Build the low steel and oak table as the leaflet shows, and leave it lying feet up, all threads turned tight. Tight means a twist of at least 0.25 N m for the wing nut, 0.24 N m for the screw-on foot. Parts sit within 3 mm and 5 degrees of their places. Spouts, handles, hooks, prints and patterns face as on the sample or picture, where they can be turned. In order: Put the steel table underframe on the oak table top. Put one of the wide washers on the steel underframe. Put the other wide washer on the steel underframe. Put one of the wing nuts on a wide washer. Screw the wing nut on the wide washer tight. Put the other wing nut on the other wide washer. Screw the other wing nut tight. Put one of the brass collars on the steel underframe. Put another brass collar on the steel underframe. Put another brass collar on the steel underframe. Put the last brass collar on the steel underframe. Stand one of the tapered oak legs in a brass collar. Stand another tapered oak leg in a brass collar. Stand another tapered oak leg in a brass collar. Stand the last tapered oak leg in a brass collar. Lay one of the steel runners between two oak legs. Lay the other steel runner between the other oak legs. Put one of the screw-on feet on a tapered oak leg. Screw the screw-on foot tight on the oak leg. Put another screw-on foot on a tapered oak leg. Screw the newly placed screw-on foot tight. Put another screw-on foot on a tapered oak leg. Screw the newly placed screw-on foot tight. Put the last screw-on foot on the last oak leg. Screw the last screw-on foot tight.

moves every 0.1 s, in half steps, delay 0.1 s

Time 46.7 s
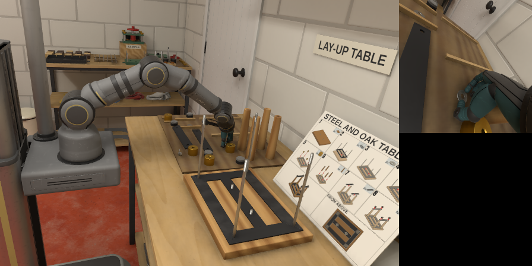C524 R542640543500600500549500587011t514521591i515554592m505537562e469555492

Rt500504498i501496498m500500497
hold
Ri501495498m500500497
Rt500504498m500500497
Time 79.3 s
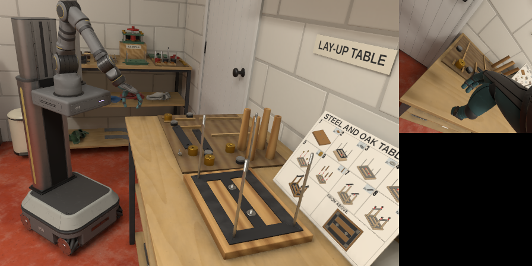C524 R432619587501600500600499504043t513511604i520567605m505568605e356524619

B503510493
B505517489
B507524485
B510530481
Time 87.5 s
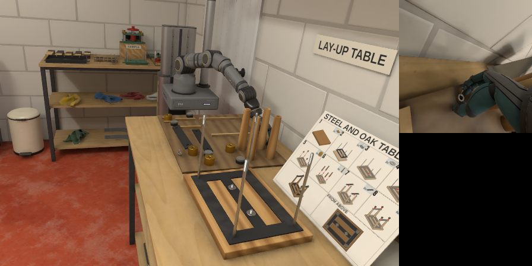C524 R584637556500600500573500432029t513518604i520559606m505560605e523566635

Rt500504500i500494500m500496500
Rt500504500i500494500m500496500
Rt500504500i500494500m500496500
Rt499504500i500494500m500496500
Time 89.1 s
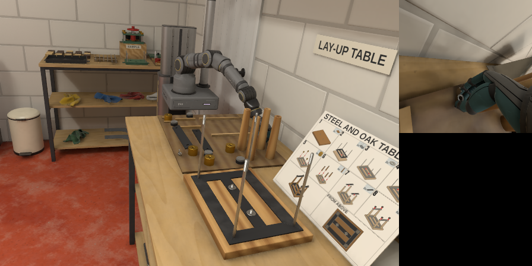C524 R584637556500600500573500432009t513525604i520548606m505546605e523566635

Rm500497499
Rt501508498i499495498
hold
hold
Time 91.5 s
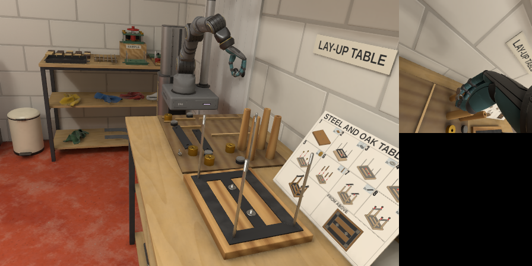C524 R545567570500600499599500488008t512527604i520548606m505545605e497538643

R487520497
R494514498500490500500
hold
hold
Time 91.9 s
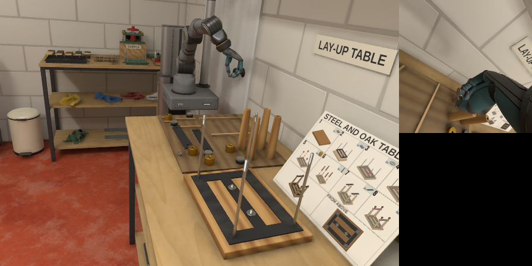C524 R543569569500600500600500496008t512527604i520548606m505545605e497540641

hold
hold
B499497502
B497491506
B494483511
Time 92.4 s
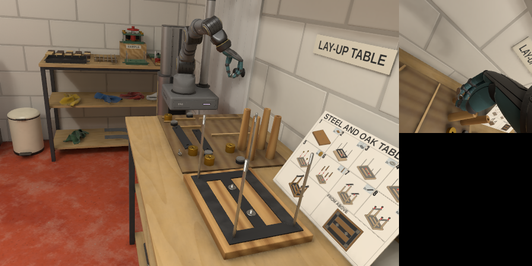C524 R543569570500600500600500497008t512527604i520548606m505545605e496540641

B492476516
B490470521
B488464525
B486458528
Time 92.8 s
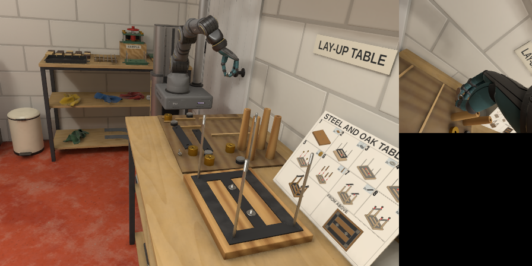C524 R537569574500600500600500502008t512527604i520548606m505545605e487540642

B485452532
B483447536
B482443539
B481439542
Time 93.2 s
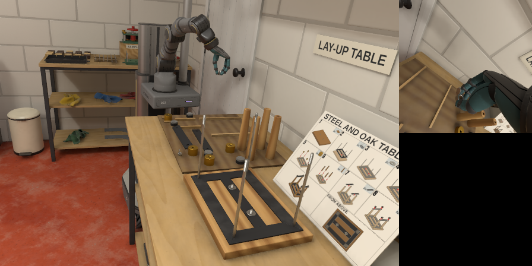C524 R527569580500600500599500512008t512527604i520548606m505545605e470540643

B480435544
B479432546
B478430547
B478429548
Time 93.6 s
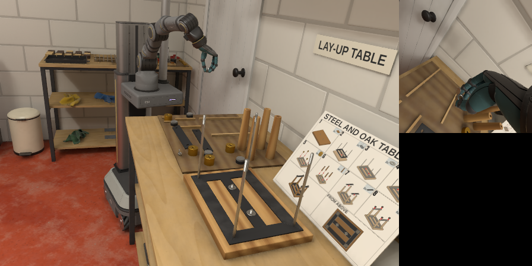C524 R514569587500600500597500525008t512527604i520548606m505545605e448540642

B478428549
B478428549
R500500497 B478428549
B479430548
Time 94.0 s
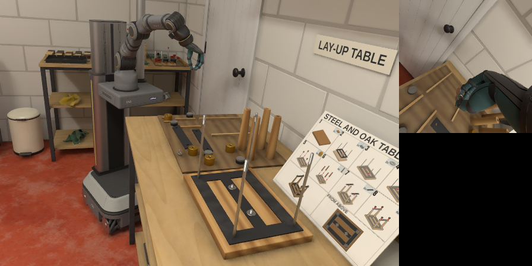C524 R498569592500600500592500539008t512527604i520548606m505545605e426540637

B480432546
B480435544
Rt501510497i499492497m500497498 B480438542
B481442539
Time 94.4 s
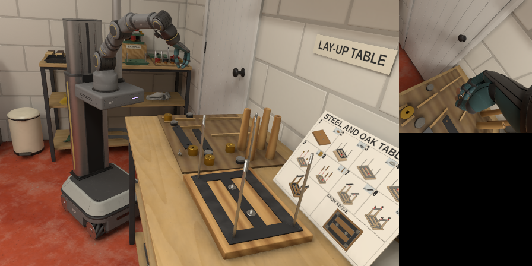C524 R483569594500600500586500551008t512527604i520548606m505545605e406540630

B483447536
B485452533
B487457529
B488463525
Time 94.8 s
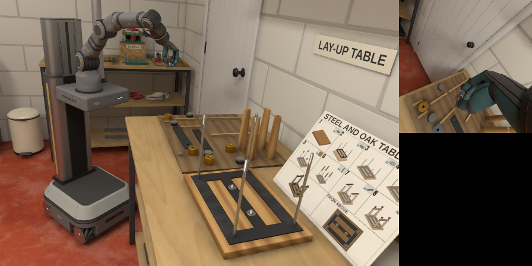C524 R472569595500600500581500559007t512526604i521548606m505545605e392540622

B490470521
B492476517
B494483512
B496490507
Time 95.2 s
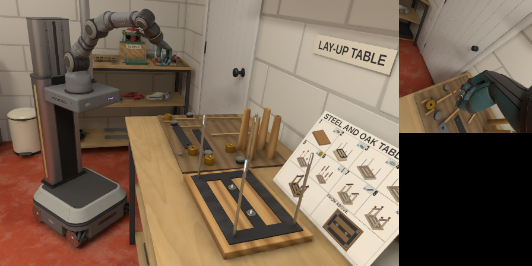C524 R466569595500600500578500563007t512526604i521548606m505545605e385540618

B499496503
B501497501
B503494502
Rt503510497 B505490505
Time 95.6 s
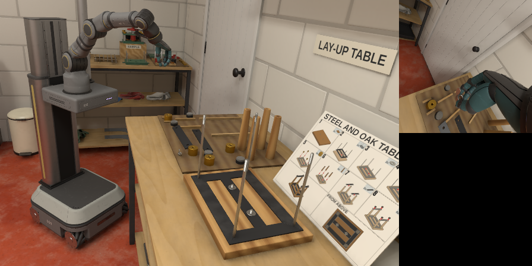C524 R466569595500600500577500564007t512526604i521548606m505545605e384540617

B508485508
B510481510
B512477511
B514474513
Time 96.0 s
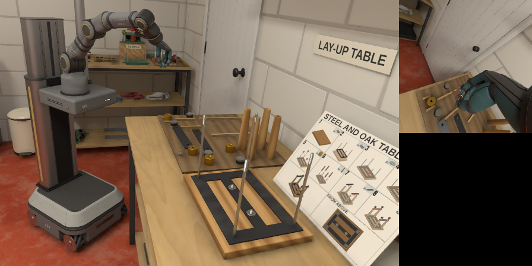C524 R467569590500600500576500566007t512526604i521548606m505545604e384540610

B516470515
B518467517
Ri497492496 B520463519
B522460521
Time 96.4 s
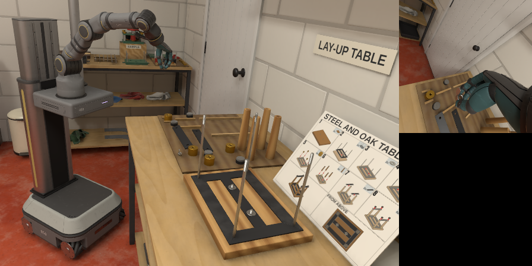C524 R469569581500600500572500569007t512526604i521548606m505545604e386540597

B523456523
B525453524
B527450525
B529448527
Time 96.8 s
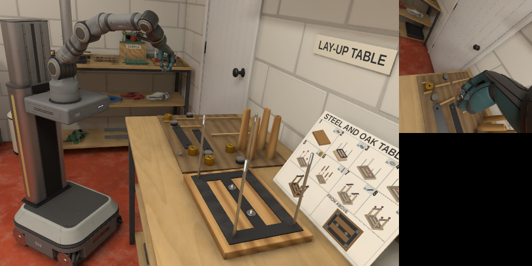C524 R472569568500600500567500574008t513526604i520548605m505545604e388540579

B530445529
Rm500498499 B531443530
B532441530
B534439531
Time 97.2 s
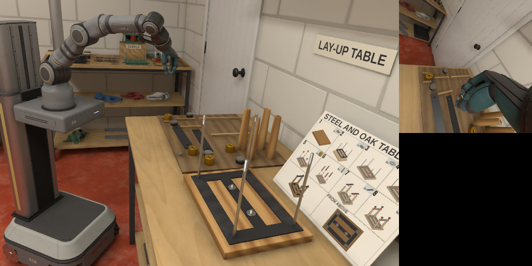C524 R478569553500600500561500579008t513526604i520548605m505545604e393540557

B535437533
B536435534
B536434534
B537433534
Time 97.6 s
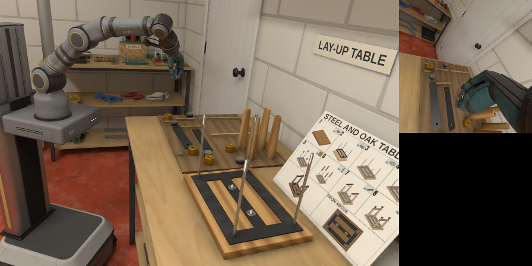C524 R486569537500600500553500585008t513526604i520548605m505545604e401540532

B538433535
B538432535
B538432536
B538431536
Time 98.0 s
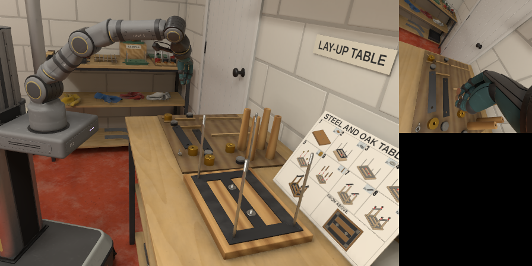C524 R496569521500600500544500590008t513526604i520548605m505545604e412540507

B538431536
B538432535
B538433535
B537433534
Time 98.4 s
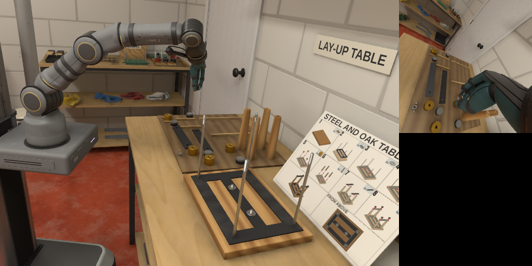C524 R508569505500600500534500594008t513526604i520548605m505545604e426540483

B536434534
B535435533
Rt501511497i499492497m500499500 B535437533
B534439532
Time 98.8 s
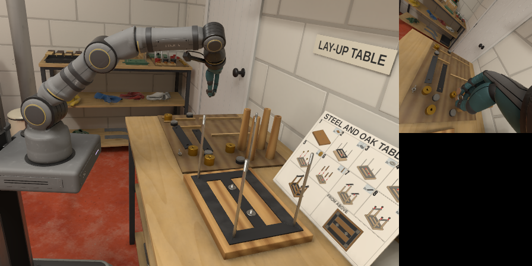C524 R520569492500600500525500597008t513526604i520548605m505545604e441540462

B533441531
B531442529
B530445528
B529447527
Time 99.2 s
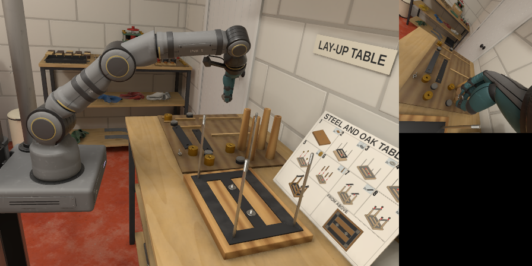C524 R532569481500600500516500599008t512527604i521548605m505546605e456540444

Rm500497498 B527450526
B525453524
B524457523
B522460521
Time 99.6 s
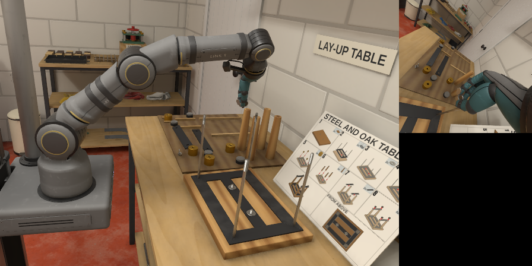C524 R543569473500600500509500600007t512527604i521548605m505545604e469540431

B520463519
B518466517
B516469516
B514473514
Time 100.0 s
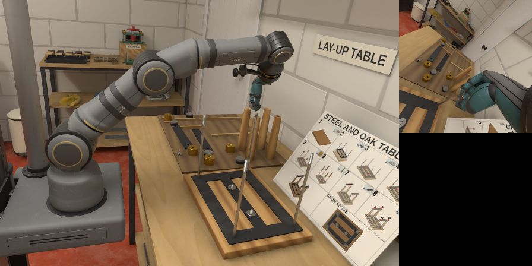C524 R551569468500600500504500600007t512527604i521548605m505545604e480540421

B512477512
B510481510
B508485507
B506489505
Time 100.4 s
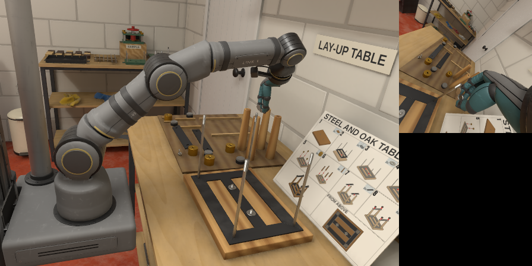C524 R556569465500600500501500600007t512527604i521548605m505545604e486540416

B504494503
hold
hold
Rt503510497m500498499
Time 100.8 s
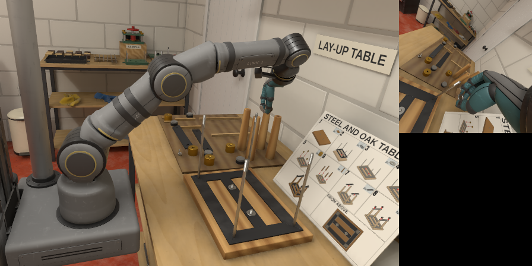C524 R557569464500600500500500600007t512527604i521548605m505545604e487540416

hold
hold
R501494498500514500500
R504490495500528500500t502509498m500498500
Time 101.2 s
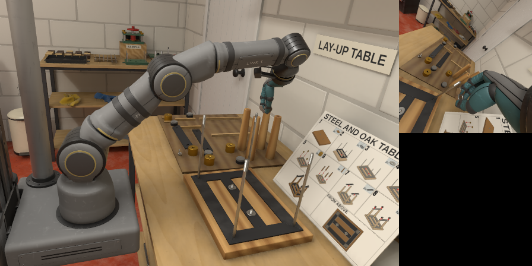C524 R557569464500600500501500600008t512526604i521548605m505545604e487540416

R503496490500540500500t502507498i498494498m500499500
R504508480500546500500
R502522470500548500500
R501532464500550500500
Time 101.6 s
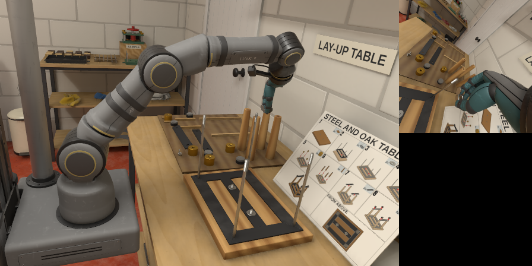C524 R558570462500600500524500597008t513526604i520548605m505545605e480534414

R501540459500552500500
R498546456500552500500
R497550453500554500500
R496554452500552500500t502508498i499492498
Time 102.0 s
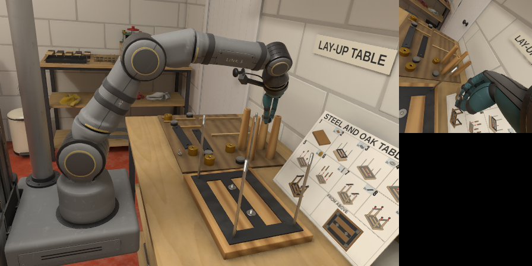C524 R558577456500600500550500587008t513526604i520548605m505545605e472528412

R497556451500552500500
R498558449500552500500
R498560449500552500500t501507498i498493497
R497560448500552500500
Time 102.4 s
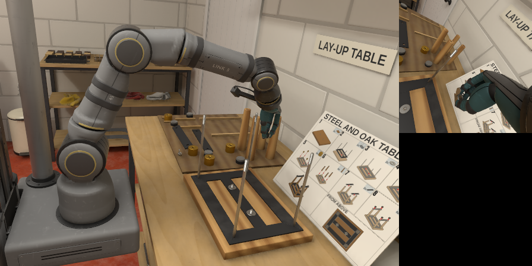C524 R557586448500600500573500569008t513526604i521548606m505545605e465525411

R496562449498552499500
R497562448498554499500i498494498
R496564449498554499500
R496564449500554500500
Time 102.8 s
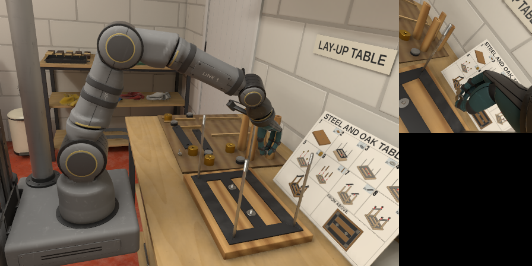C524 R557596440500600500589500545008t513526604i520548606m505545605e462524411

R494564451500552500500
R494562451500552500500
R493560452500552500500
R492560454500552500500
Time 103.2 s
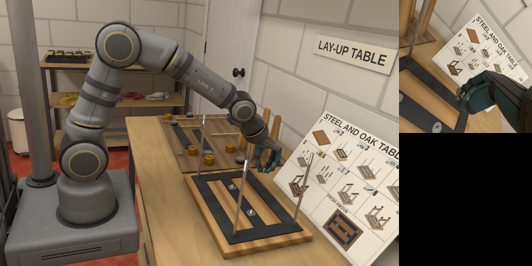C524 R556606432500600500598500518008t513526604i520548606m505545605e462524412

R489562457500554500500
R487562460500554500500
R483560465500554500500
R482556469500552500500t501509498i499493497
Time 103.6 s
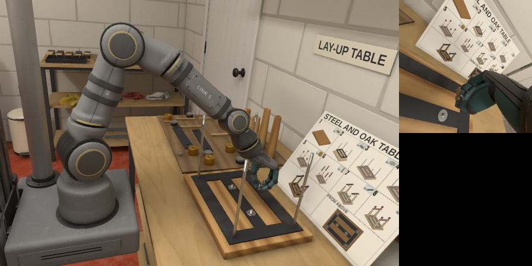C524 R554616426499600500599501490008t513526604i520548606m505545605e463525418

R478548479500548500500
R479538488498540499500
R484522494498528499500m500498499
hold
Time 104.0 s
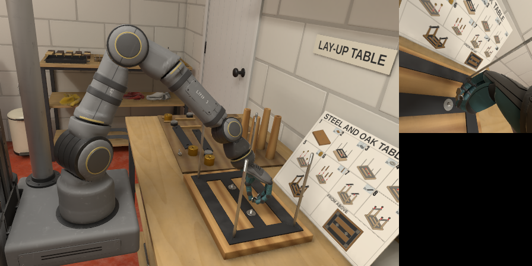C524 R550623423500600500595500467008t512526604i520548605m505546605e463528427

hold
R498502499
hold
hold
hold
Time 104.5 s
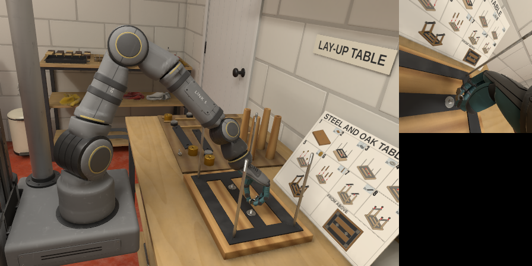C524 R550623423500600500594500465008t512526604i520548605m505545605e462528429

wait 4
R502500501
hold
hold
R501500498
Rt503508498
hold
R501506498
R501520498
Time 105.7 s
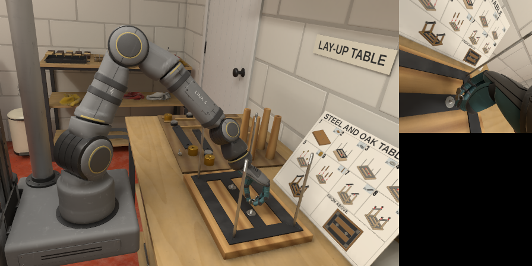C524 R550623424500600500594500465008t513526605i520548605m505545605e463528429

R501530498t501507498m500499500
R501532498
R501530498i498494498
R501526498
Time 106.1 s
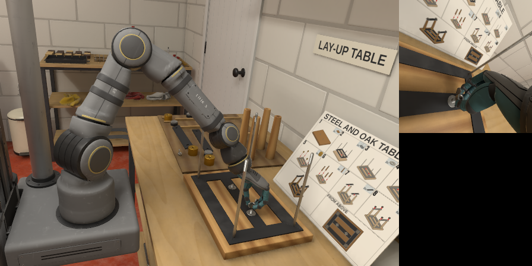C524 R550627423500600500594500465008t513526604i520548605m505545605e465530431

R501522498
hold
hold
hold
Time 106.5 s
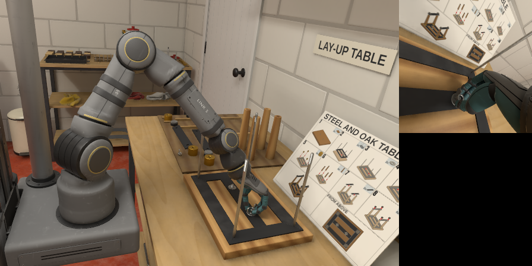C524 R550630423500600500594500465008t513526604i520548605m505545605e466531433

Rt502510498i499493498m500498499
Rt502511497
hold
R500502500500506500500t503519494i498489496m500494497
R500502500498516499500t504529488i496484493m499489494
R500502500498530499500t502515495i498492497m500495497
R501502498500540500500t500499500i501500500m500501500
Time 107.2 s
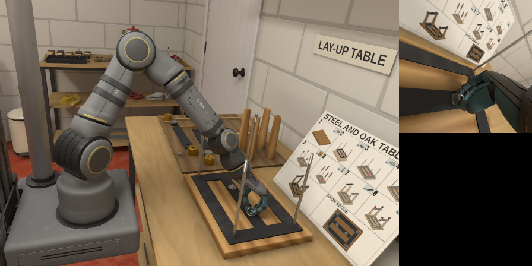C524 R550630423500600499592500461006t512527604i517548606m503542604e465533435

R501502498500544500500t501498500i504500500m501504501
R501502498500542500500t501497500i501501500m500504501
R502500501505538504500t501500500i500500499m500501501
R503498500514536509500t501499500i500501500m501501501
